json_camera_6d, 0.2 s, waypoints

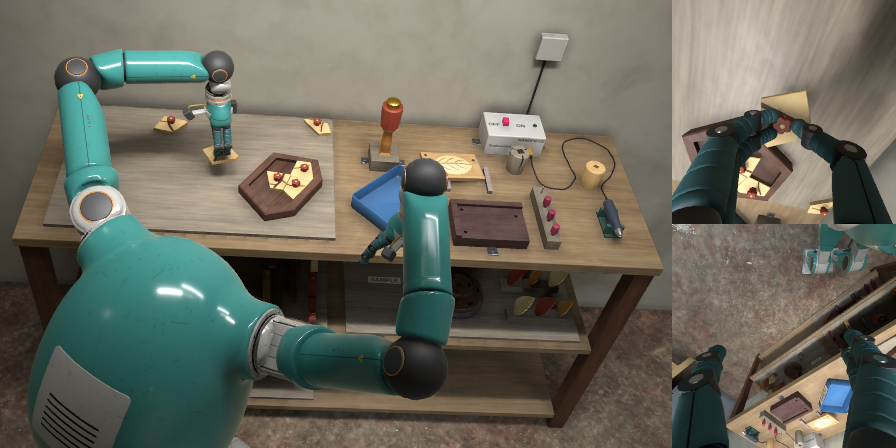R 119 91 1421, -9 68 72, -82 -47 34, 126, tips 0 -75 146, 12 74 147, -12 74 147. L -285 -189 1923, -9 69 72, -32 -71 63, 13, tips 0 16 145, 12 -13 147, -12 -15 147. Base. Camera 2190, 9 -69 -72
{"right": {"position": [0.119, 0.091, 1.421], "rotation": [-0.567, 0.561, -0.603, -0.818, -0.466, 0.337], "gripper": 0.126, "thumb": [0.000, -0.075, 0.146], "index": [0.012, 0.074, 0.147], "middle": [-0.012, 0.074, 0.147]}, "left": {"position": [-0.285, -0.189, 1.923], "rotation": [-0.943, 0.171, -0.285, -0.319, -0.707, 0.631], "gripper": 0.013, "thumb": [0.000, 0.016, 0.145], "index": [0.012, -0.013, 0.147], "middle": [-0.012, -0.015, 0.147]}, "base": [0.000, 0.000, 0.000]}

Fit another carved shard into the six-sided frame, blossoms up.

{"right": {"position": [0.119, 0.091, 1.421], "rotation": [-0.567, 0.561, -0.603, -0.818, -0.466, 0.336], "gripper": 0.126, "thumb": [0.000, -0.075, 0.146], "index": [0.012, 0.074, 0.147], "middle": [-0.012, 0.074, 0.147]}, "left": {"position": [-0.234, -0.160, 1.904], "rotation": [-0.938, 0.187, -0.293, -0.336, -0.699, 0.632], "gripper": 0.000, "thumb": [0.000, 0.012, 0.144], "index": [0.012, -0.011, 0.146], "middle": [-0.012, -0.011, 0.145]}, "base": [0.000, 0.000, 0.000]}
